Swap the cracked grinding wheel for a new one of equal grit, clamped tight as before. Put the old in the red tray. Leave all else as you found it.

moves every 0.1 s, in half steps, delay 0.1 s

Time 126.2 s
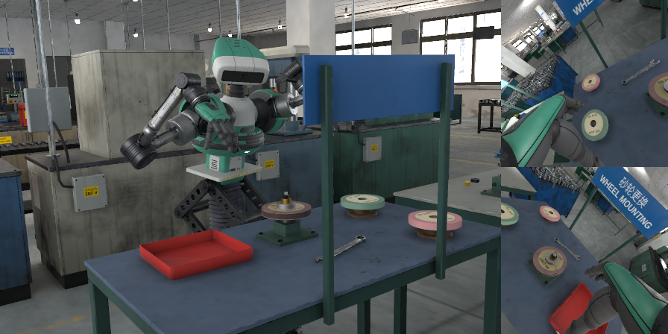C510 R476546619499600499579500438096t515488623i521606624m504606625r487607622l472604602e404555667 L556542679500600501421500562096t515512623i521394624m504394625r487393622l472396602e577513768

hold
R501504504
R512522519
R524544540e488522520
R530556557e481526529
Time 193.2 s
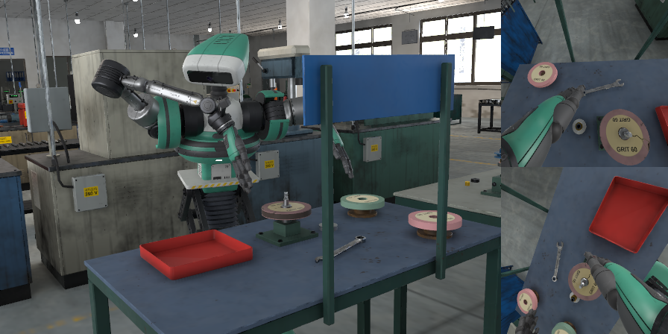C510 R510558616591538514472585454029t555604574i526642599m505653602r482645597l460621588e394495643 L549565631444582488426457551030t556396575i527357597m504347602r482355597l460377585e595522727

R508512503 L488474496501478530500
Rt501500500i500502498 L488474496501480530500
R498500501l501500500 L488476496501480532500
Ri500502497l501500500 L488478496501478532500
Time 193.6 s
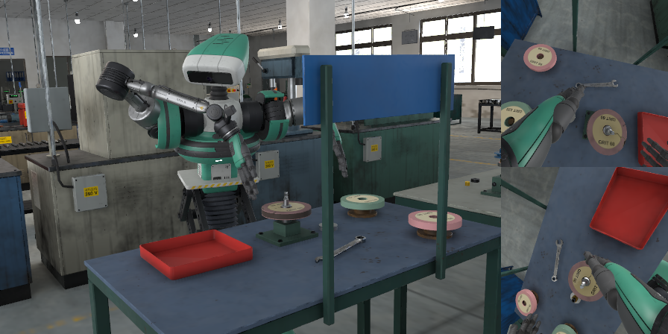C510 R513562618592538514472585455029t557604574i526643598m505653602r482645597l460621587e397496641 L546559629430568479430440539030t556396575i527357597m504347602r482355597l460377585e595522729

Ri501502497 L487478494501478530500
Rt498500500i500500499l499500500 L487478494501480530500e499498509
Ri500499501l499503496 L485478495501480530500
L474498493502480527500
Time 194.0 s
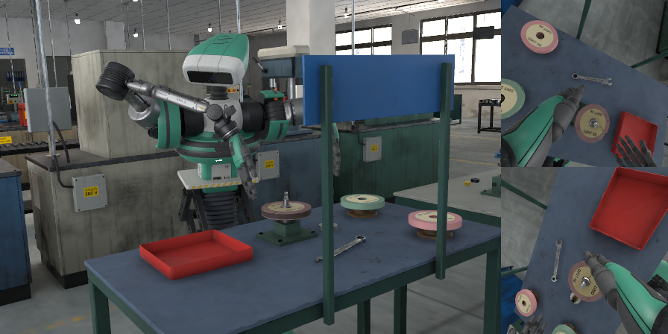C510 R513562617592538514472585455031t557604574i527645595m505653602r482645597l461620589e397496641 L543554628421551467440425527030t556396575i527357597m504347602r482355597l460377585e595523731

L457530489502484523500
L454546486499490515500
Rt500501500 L463544486
L477532491
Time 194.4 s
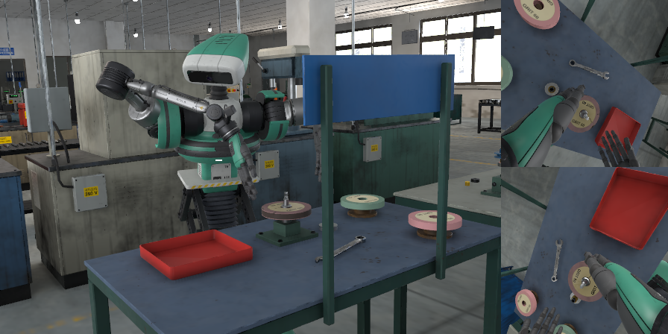C510 R512562618592538514472585455030t555604574i527644597m505653602r482645597l461621588e397496641 L535558625418538458450416520030t556396575i527357597m504347602r482355597l460377585e595524730

L490514497500498500500
hold
Rt501499500
hold
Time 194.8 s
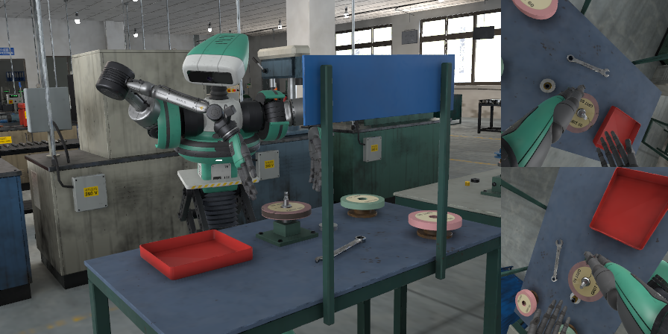C510 R512562618592538514472585455029t556604574i527644597m505653602r482645597l461621588e397496641 L532562624418537456451415520030t556396575i527357597m504347602r482355597l460377585e595525728

R491496493500502500500t500500501 L500500500
R474492482498506501500
R456486470496512500500
R439482459496516500500
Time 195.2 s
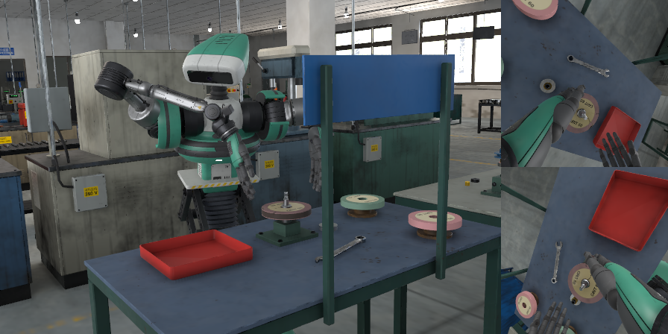C510 R510561616592538512471584455030t556604575i527644597m505653602r482645597l461621588e394496642 L532562624418538456451415520030t556396575i527357597m504347602r482355597l460377585e595525728

R430480452494518500500
R427478449494520502500
R427478449494520502500
R427478449494520500500e450516526
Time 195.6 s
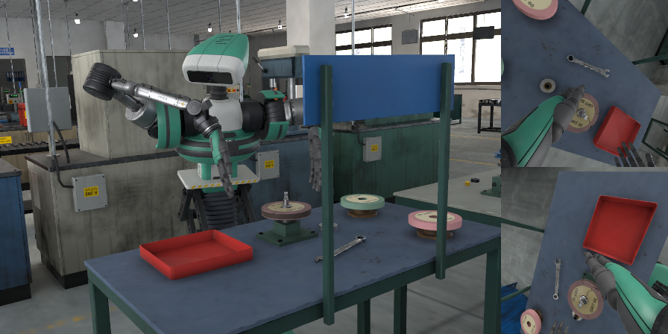C510 R496557605592539498465582455030t555604575i527644597m505653602r482645597l461621588e384497647 L532562624418538457451415520030t556396575i527357597m504347602r482355597l460377585e595525728

R426478447494520500500e452520525
R426478447494520502500e457518523
R429478448494520502500
R432480451494520500500
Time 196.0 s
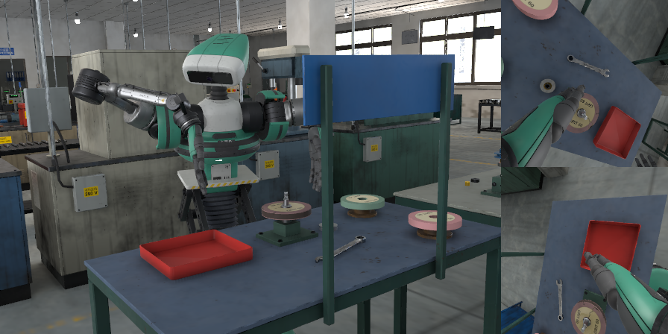C510 R479552593590539483457580457030t555604575i527644597m505653602r482645597l461621588e373500652 L532562624418538457451415520030t556396575i527357597m504347602r482355597l460377585e595525728

R444486459494516500500
R458488469496512501500
R476492481498508501500
R491496493
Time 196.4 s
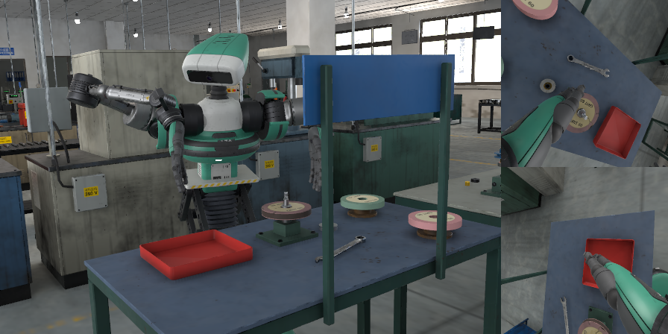C510 R467549583588539471452578460030t555604575i527644597m505653602r482645597l461621588e368503656 L532562624418538457450415520030t556396575i527357597m504347602r482355597l460377585e595525728

R497498499
hold
hold
hold
R493498498500502500500
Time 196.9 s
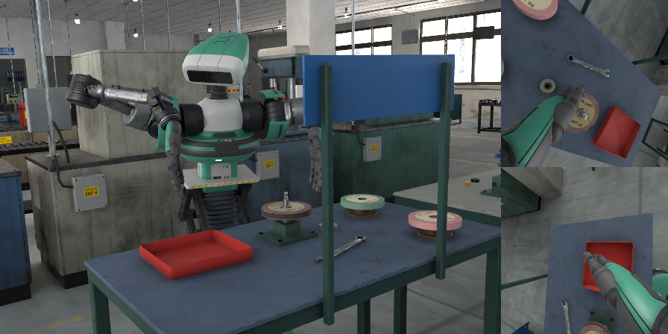C510 R465548582587539469452578460030t555604575i527644597m505653602r482645597l461621588e367503656 L532562624418538457450415520030t556396575i527357597m504347602r482355597l460377585e595525728

R481496495500504500500
R466496489499508498500
R453496484499512498500e479512519
R442496482499514498500e477512524
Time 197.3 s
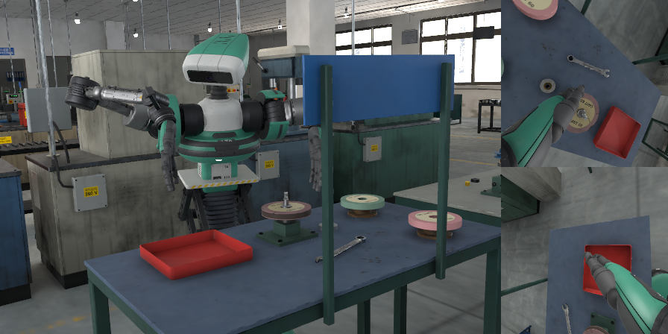C510 R460548580586538465450578462030t555604575i527644597m505653602r482645597l461621588e365505658 L532562624418538457451415520030t556396575i527357597m504347602r482355597l460377585e595525728

R433498483500516496500e472520528
R430502484502518495500e468528529
R426506486503518492500e467536530
R427512489505518490500e467546530
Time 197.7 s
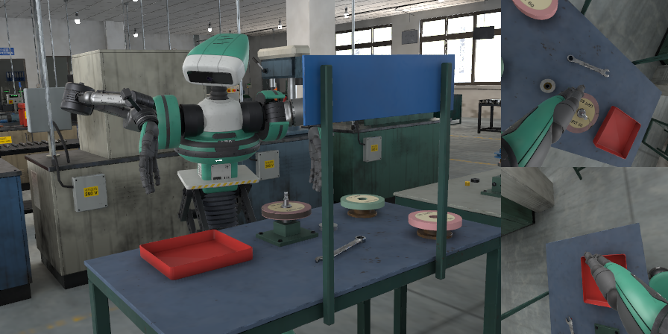C510 R445547576582536455448580469030t555604575i527644597m505653602r482645597l461621588e359510664 L532562624418538457451415520030t556396575i527357597m504347602r482355597l460377585e595525728

R435520493506516489500e470554527
R447530497508514488500e476564520
R466534500509512486500e480568516
R487540505511508483500e490576508
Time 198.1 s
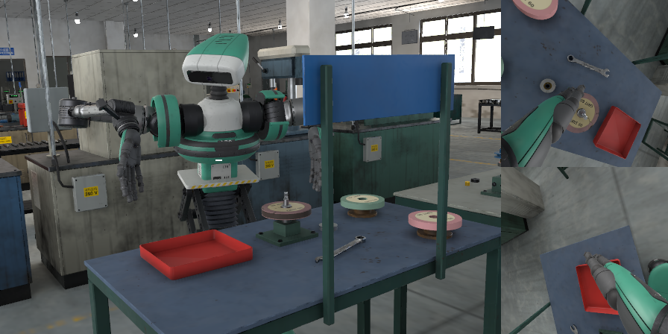C510 R431552574579531448453586479030t555604575i527644597m505653602r482645597l461621588e352522669 L532562624418538457451415520030t556396575i527357597m504347602r482355597l460377585e595525728

R510542509511502483500
R535542512511496483500e511592485
R560538516511490485500e518594474
R593532520509482486500e533584457
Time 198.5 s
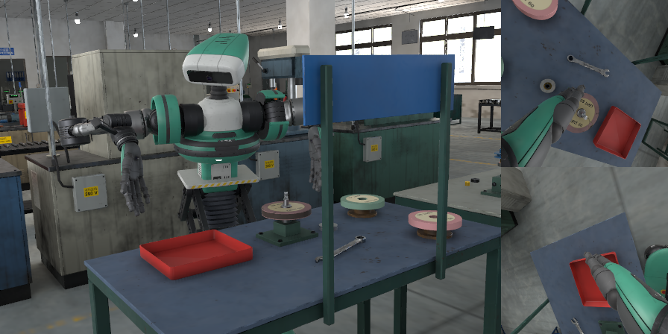C510 R434561576582525449464592486030t555604575i527644597m505653602r482645597l461621588e351537670 L532562624418538457450415520030t556396575i527357597m504347602r482355597l460377585e595525728

R608524525508478488500e542566452
R620514533507474491500e550556447
R629504541502470495500e556542440
R633496550499468498500e562528438
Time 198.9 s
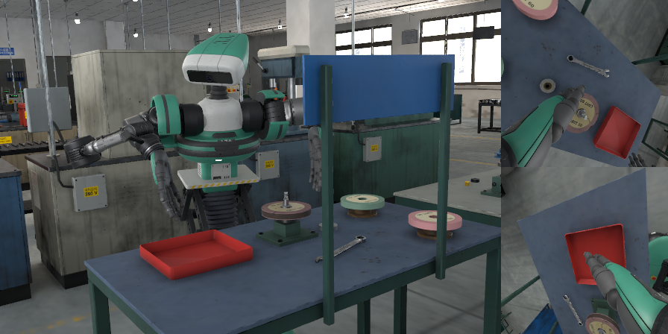C510 R458566582592520465474596487030t555604575i527644597m505653602r482645597l461621588e360552659 L532562624418538456450415520030t556396575i527357597m504347602r482355597l460377585e595525728

R628490556496466501500e564516439
R622484562493466505500e568504442
R613486566493466509500e568492444
R602484566489468511500e566482449
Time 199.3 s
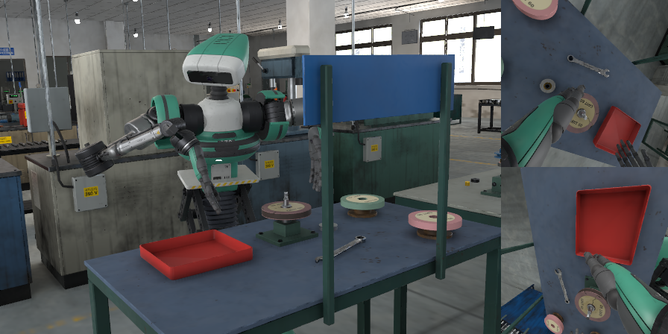C510 R486564595597521488477595478030t555604575i527644597m505653602r482645597l461621588e374557646 L532562624418538456450415520030t556396575i527357597m504347602r482355597l460377585e595525728

R586488563487472511500e560478456
R574490559487474511500e554476462
R561494554488478513500e550474468
R548494548487482511500e544472475
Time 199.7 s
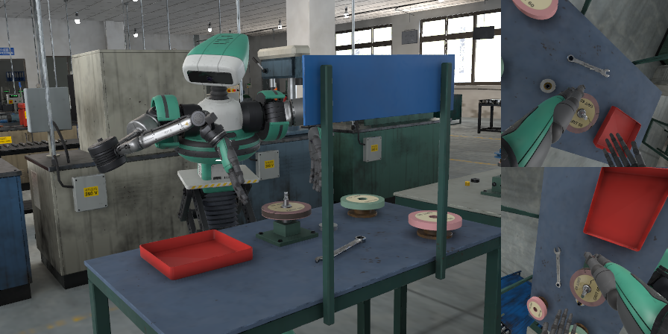C510 R504562609595529506474590465030t555604575i527644597m505653602r482645597l461621588e387552636 L532562624418538457450415520030t556396575i527357597m504347602r482355597l460377585e595525728

R537496540489484511500e531476482
R527498530492488507500e527482487
R518500519496492506500e520486490
R511500511497496503500
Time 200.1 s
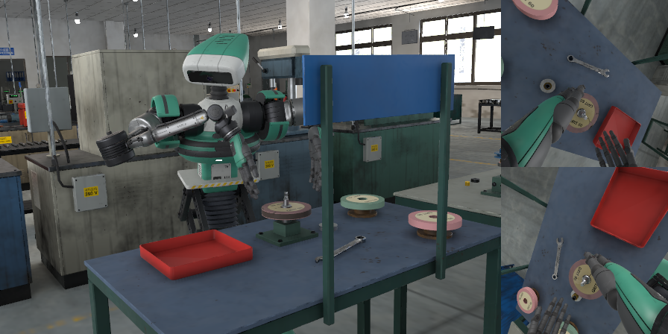C510 R512562617592537513472585456030t555604575i527644597m505653602r482645597l461621588e395547632 L532562624418538456450415520030t556396575i527357597m504347602r482355597l460377585e595525728

hold
hold
hold
R499516496 L497518503
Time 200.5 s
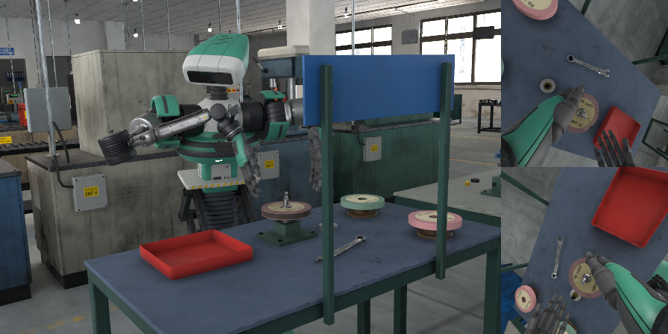C510 R513562617592538514472585455030t555604575i527644597m505653602r482645597l461621588e397546631 L532562624418538457451415520030t556396575i527357597m504347602r482355597l460377585e595525728

R499534492 L494538502
R503546490 L492548501e501504497
R506548493 L489550500
R510540498 L489542498
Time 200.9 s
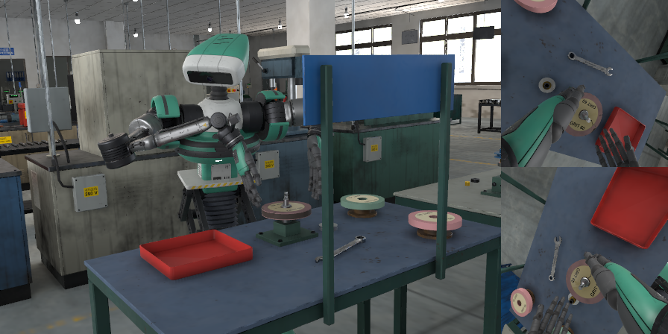C510 R513569616592538514472585455030t555604575i527644597m505653602r482645597l461621588e396549632 L531570624418538457451415520030t556396575i527357597m504347602r482355597l460377585e595526727

R510530503 L489532498
R512516504500500500500 L488518496
R515504505 L483506496
R520498507 L478498493
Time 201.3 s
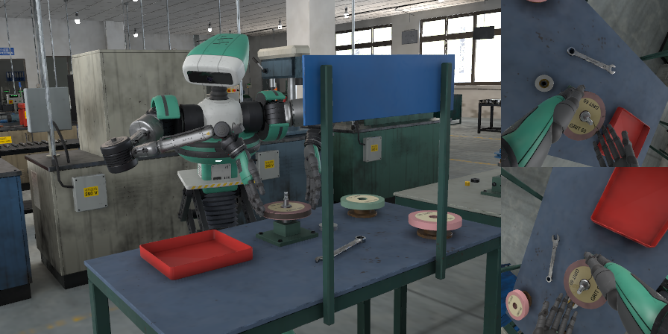C510 R515575616592538514472585455030t555604575i527644597m505653602r482645597l461621588e397552632 L528576623418538457451415520030t556396575i527357597m504347602r482355597l460377585e595527725

R523498510 L476498492
R528500511 L471498492
R530500512m499497504r501497504e526496494 L466498489m500503504r500501502
R531500514m499496505r500496505 L466500489500502504500m500506508r500503504
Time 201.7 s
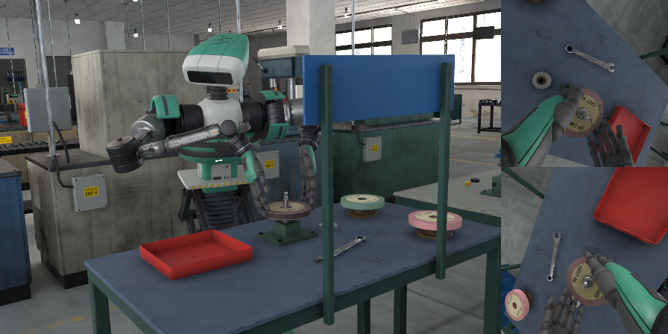C510 R519575617591540513470584455032t555604575i527644597m505659595r482650590l461621588e402552631 L524576622419540456448416519033t556396575i527357597m505341594r482350590l460377585e594526721

R530500512m499495506r500495507 L469500491r500506508
R526500512m499494508r500493510 L474500493r501508511
Rm499491513r501490514 Lm499514519r501510514
Rm499489516r501488516 Lm499516521r501511516
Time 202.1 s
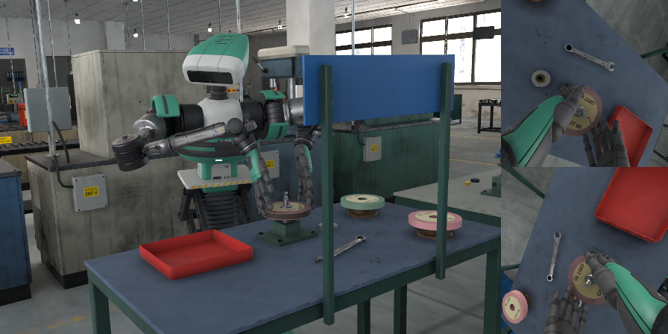C510 R522575618590543512467582454034t555604575i527644597m505663588r482655583l461621588e406550630 L522576621421543456446418517035t556396575i527357597m505337588r482346584l460377585e593524717

R512498508m499487517r501487518 L483498496m499517522r501513517
R509498507m499487518r501485519 L486498497m499515519r501513518
R509498507m499485519r501484520 L486498497m500517520r501514518
Rm499484519r501483520 L484498498m500518521r502515518
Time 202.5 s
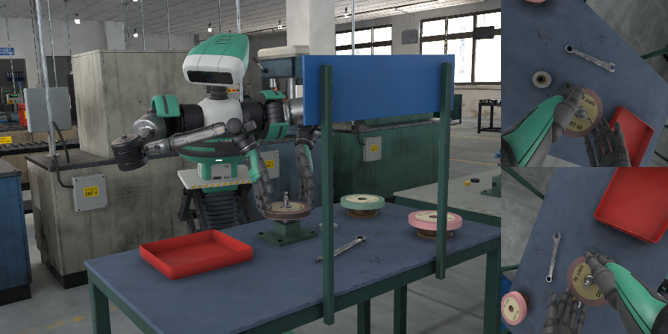C510 R521575618589543512466582454033t555604575i527644597m504661592r481652587l461621588e406550630 L523576621421543456445418517034t556396575i527357597m504339592r481348588l460377585e593524717

Rm499483519r502483520 Lm500518520r502517520
Rm499482519r502482519 L480498497r502517519
Rr502482519 Lm500518520r503518519
R520494512m499481519r502481520 L477494496m500520520r503519520
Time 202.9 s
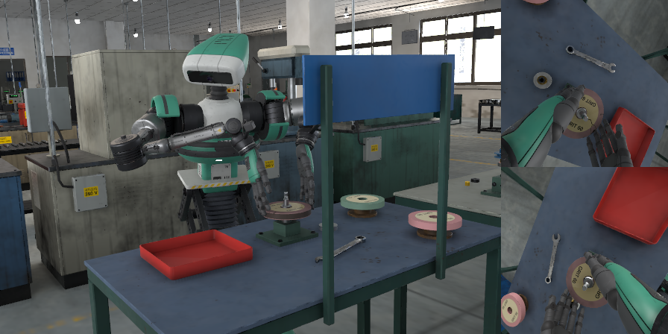C510 R520576617589544511466582454032t555604575i527644597m504658597r481650591l461621588e405550630 L523576621421544456445418517033t556396575i527357597m504341594r481350591l460377585e593525718

R520482514m499480519r502481520 L477482496m500521521r503519520
R520466514m499479519r502479520 L477468496m500522522r503520520
R521452516m500479519r503478521 L475454497m500522521r504521521
R522444517m500479519r504476522 L473446497m500523522r505522521
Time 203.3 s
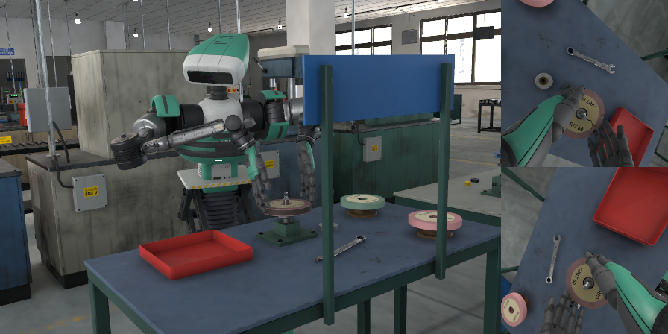C510 R520572617589544511465582454031t555604575i527644597m504655599r481648593l461621588e405549630 L524573621422544456445418516032t556396575i527357597m504342596r480351592l460377585e593524718

R522430517r504476521 L473430496m500524523r505523522e498484501
R521418516m499479518r503475522e506492498 L472416494m500525523r506524522e496478500
R512412508504494483500m499479519r503474522e502476495 L461412487m501526523r506525522
R498422501504492483500m498479519 L445422478493502515500m500527523
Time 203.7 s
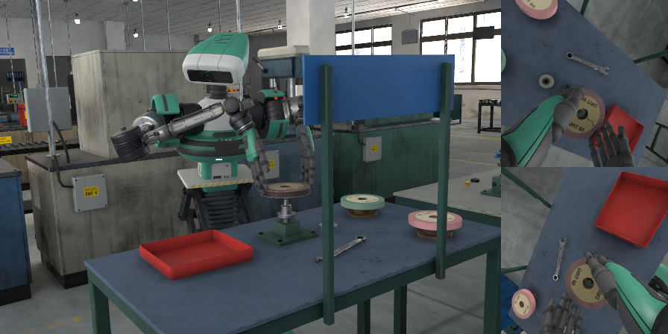C510 R519558617589545512465581454030t555604575i527644597m505654600r482647594l461621588e407544629 L524559621422545456444418515032t556396575i527357597m504344598r481353594l460377585e593519719

R471448481506488483500m498479519r503473522l500499500 L417446461491498516500m500527524r506525521
R447478467508484482500m498478519r503473523 L389476446491496516500m500527523r506525521e463470420
R433496459506484483500m498478519r503472523 L376494438491496516500m500528523e453472411
R433498459505484481500m498478520l499504495 L374498439490496519500m499528523r506525520e445476412
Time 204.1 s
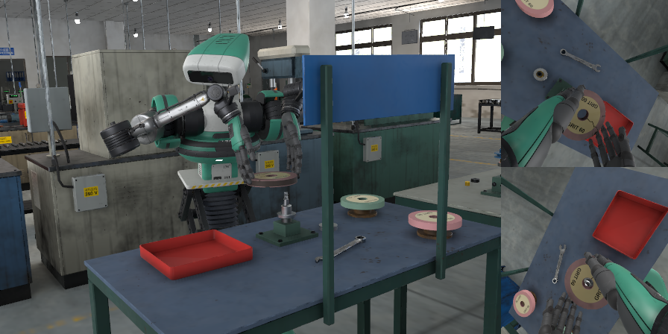C510 R506550609588545516467581452030t555604575i527644597m505654600r482647595l461619590e399540630 L511551614425546452443419512031t556396575i527357597m505345600r482354596l460377585e587512708

R436500462508484482500m498477520r503471523 L378498440490494519500m499529523r506525520e439488412
R441498465508484482500 L379494441490494519500e429478420
R451500474508484482500 L384496450490498519500m499528523e403422447
R462498480507486480500 L399492453489498517500e383382480
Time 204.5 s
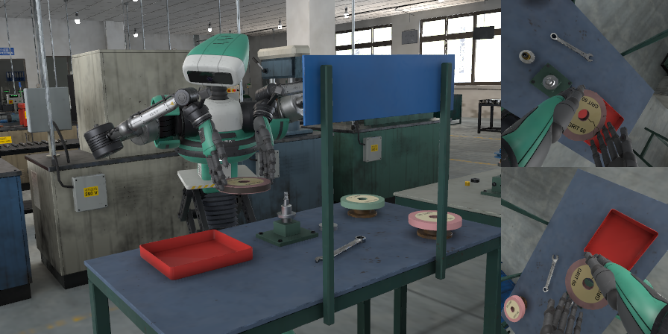C510 R487551597586546523470581450030t555604575i527644597m505654601r482647595l461621588e385541635 L491553603429546447442419507031t556396575i527357597m505346601r482355597l460377585e573505690

R469498486507486480500m498476520 L411488453487496518500m499528523e380402488
R461504481508486482500 L405490447486494518500e376442477
R451510472511484483500 L394496436485494516500m499529523r507524519e368468469
R449524468511484483500r503471523 L389512433487494516500e369492465
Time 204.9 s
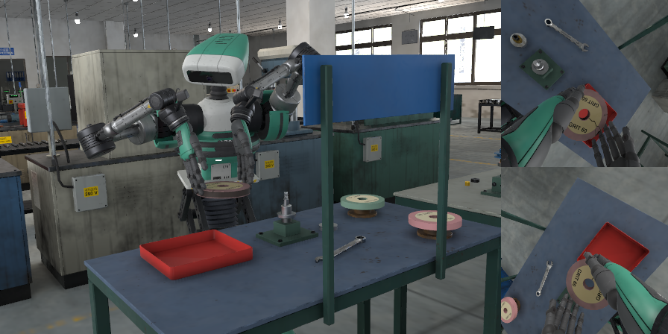C510 R472552589584546528474581447030t555604575i527644597m505654602r482647595l461621588e379541639 L477554595433546442441419504031t556396575i527357597m504345600r481355597l460377585e547485687

R453538471510486481500m497477520 L394526436487496516500e378512466
R468556482510488481500 L408544445487496518500r508524519e392526469
R483570494511488483500 L425556456485498516500e408536471
R500578504m497477519 L442564466485500516500m500529523e425538477
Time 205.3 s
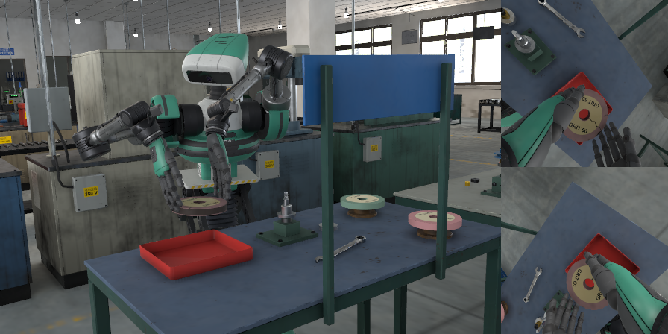C510 R457562579583545534478581446030t555604575i527644597m505654602r483647595l461621588e374543642 L461565586437547438441419499031t556396575i527357597m504346601r481356598l460377585e522485680

R513580512m497478518r502471523 L455566472e441540480
R522568517 L467552476r508523519e459534483
R528550522m496477518 L472532478r509523519e481528484
R531526525 L476510481e494518490
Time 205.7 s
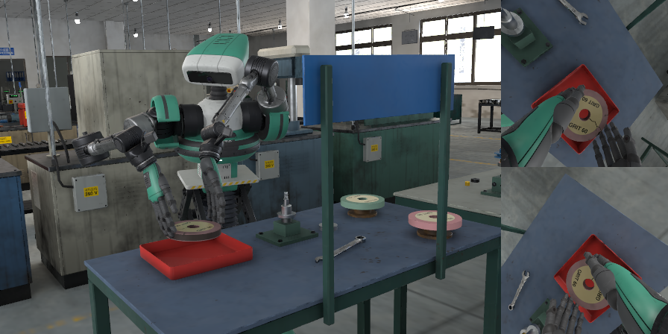C510 R453578577582546535478581445030t555604575i527644597m505653602r482646596l461621588e372548644 L458580584437547438441419499030t556396575i527357597m505346601r482356598l460377585e509492676

R533510526513494484500 Le497512493
Rm497478518 Lr508523518
Lm498529522r508522518
Rm497479518
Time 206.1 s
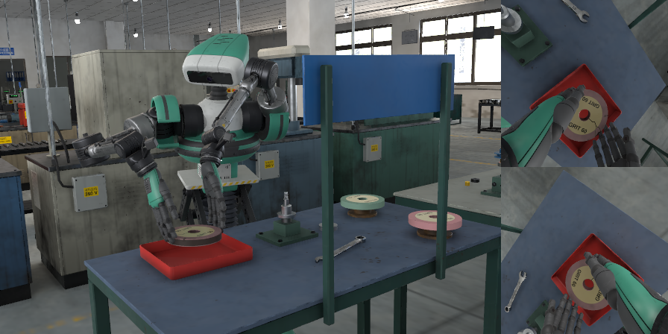C510 R453580577582546535478581445029t555604575i527644597m504653603r481646596l461621588e372549645 L458582584437547438441419499030t556396575i527357597m505346601r482356598l460377585e509494675

R531498525r504472522 L473486480
R533510524513500482500 L473500480487510516500r508522517
R532526522514506482500m498479518 L473514480487516516500
R532538522514510482500m498479517 L474522478487520516500m497528522e530540471
R534540521514512482500 L475526475489520515500r508521516e540548470
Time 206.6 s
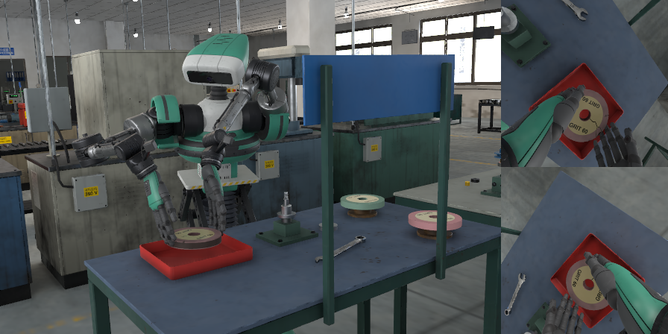C510 R453583577583545532477581446030t555604575i527644597m504653603r482646596l461621588e371550646 L458585584435547440441420501030t556396575i527357597m505347602r483356599l460377585e510496673

R534536521514508482500 L474522478489516517500r508520516e530546473
R534528521514504480500 L474516482487512518500e523538481
R535522523m497480517 L471510485487510518500r508520516e514530486
R535518523 L469508486e505526490
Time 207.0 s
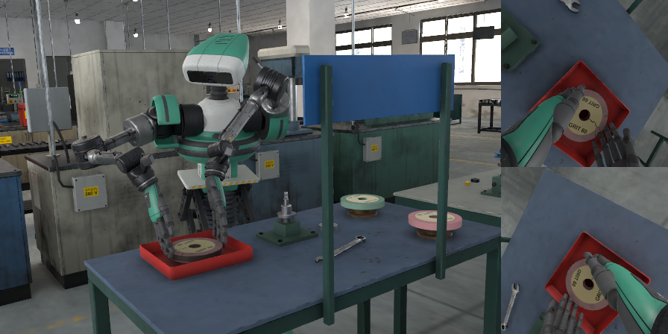C510 R453591576586544525473582450029t555604575i527644597m505653603r482646596l461621588e370551648 L458593582431548447440420505030t556396575i527357597m505347602r482356598l460377585e517504668

R536508522 L471498485m497528522e499518492
Rm497480517 Lr508519516e500512496
hold
Rr504472522
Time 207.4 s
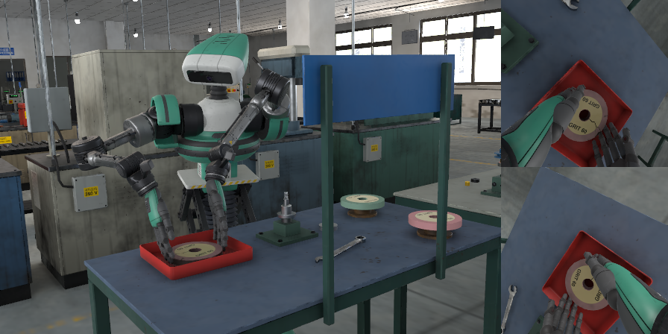C510 R453593576587544524472582450030t555604575i527644597m505653602r482646596l461621588e370552648 L458595583430549447440420506030t556396575i527357597m506347602r483356598l460377585e517506667

R536498521 Lm495528521
R530498516m497481516 L477492490r507518515
R522498513 L483492494e516506496
R514498509 L492492497r506517514e525504497
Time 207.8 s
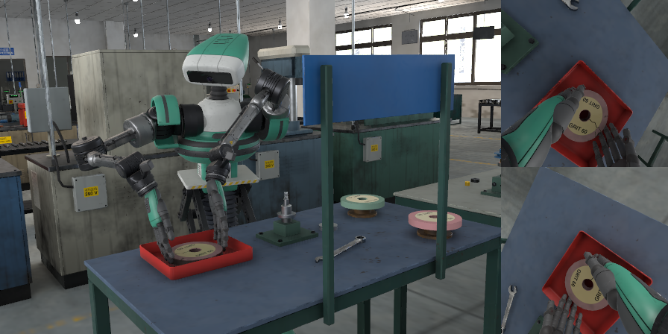C510 R452593576587544524473582450029t555604575i527644597m505652603r482645598l461621588e370552648 L459595583430548447440420506029t556396575i527357597m506348603r483357600l460377585e518505668

R507498506 L498492501m495526520
R501498504 L503490503m495523518
R498496501m497485511r504477516 L506490504
R497494499m497487510 L506492504m496518513r505510508
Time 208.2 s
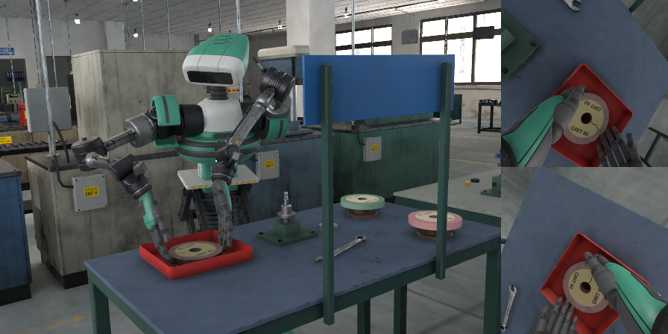C510 R449594575588541526475584451025t555604575i527644597m504643612r482636606l461621588e370552648 L462595584428545447443418508026t556396575i527357597m503355611r484364607l460377585e521504668

R497492499m497491506r504483511 L506488504m497514510
R498472501m498496503r504487508 L506470504m498511507r503505503
R496446501m499501500r502490506 L503448503m499508505r501502501
R498416501m500504498r501496502 L501420502m500504503r500497498e547476516
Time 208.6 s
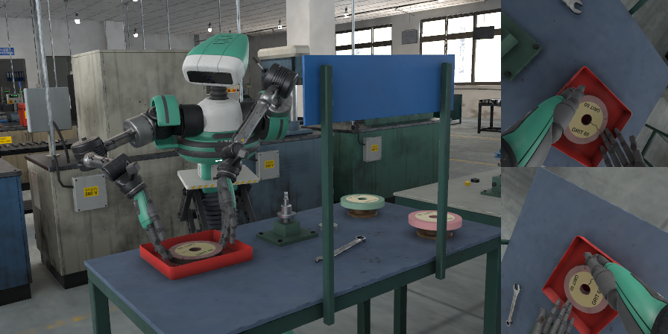C510 R447590574589537527479585453021t555604575i527644597m502636617r486623615l461621588e370552648 L465591586426542447445417510022t556397575i527357597m500363617r488371612l460377585e524501670

R497398499m502511491r498514491 L503406503m501489491r497489492e564484516
R500390500500500500500m503512490r497518487 L504396499m502483486r496489491e563486519
R503390501m502509491r497515488 L504394499m504485487r496492492
R517392500m501506493r498508492l500499500 L512394498498502501500m503491491r497494493
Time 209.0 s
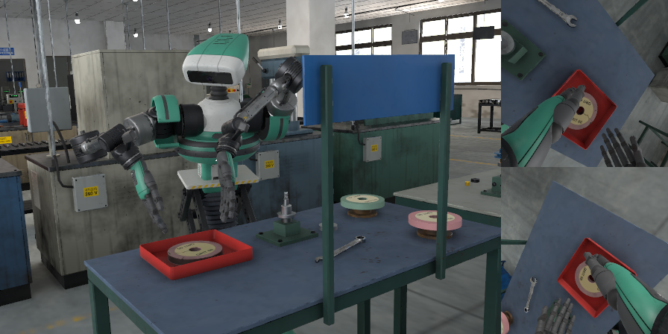C510 R447569574589536527479586453028t555604575i527644597m504649608r484636607l461621588e369547647 L465571586426541447447416510027t556397575i527357597m502352608r484361604l460377585e535497673

R538400498500502500500m500500499r499507493e530472471 L523400500r499495495
R567426496m500504495e542476465 L551420498498502501500
R592454495498504501500l499504495 L577442494498504501500
R607482495498506501500r500501499 L595470491
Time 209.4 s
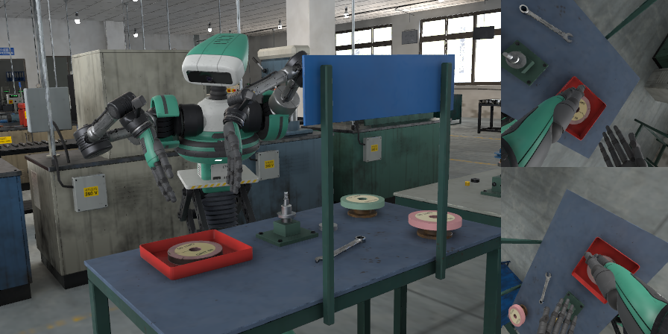C510 R457551573589536526479586453027t555604575i527644597m504649608r482644598l461618591e376541641 L473552586425540447447416512030t555396575i527357597m504347602r482355597l460377585e544492679

R611498494 L602490491499506503500e569518525
R609508495500506500500 L602502493
R607508495499508498500 L604504492498504501500
R607508495497506499500 L604506492500504500500
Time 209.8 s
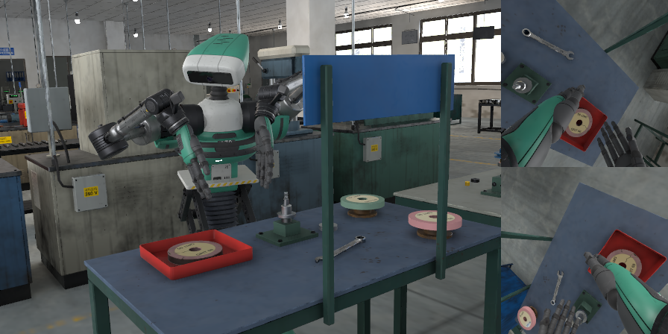C510 R481550571590537522476586454028t555604575i527644597m504650607r482645598l461620588e390541633 L494550584423539450448416514030t556396575i527357597m504346602r483355597l460377585e559496684

R609508495498506501500 L604508492500504500500e552532525
R609506495498506501500 L604506492500504500500e546530525
R608506497498506501500 L604504492498504501500e541530523
R606508496498506501500 L602506493498504501500e535532519
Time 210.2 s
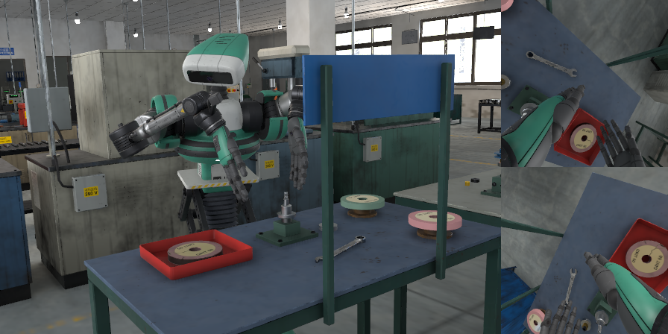C510 R505552569591537519475585454028t555604575i527644597m504650607r482645598l461620588e407540628 L517551582421539452449415516030t556396575i527357597m504346602r483355598l460377585e570503689

R601508496498508501500 L603508495499504498500e529532515
R581506495 L604506492499504498500e524532512
R559502497500504500500 L604504492498504501500e517526506
R530502499 L600506494498504501500
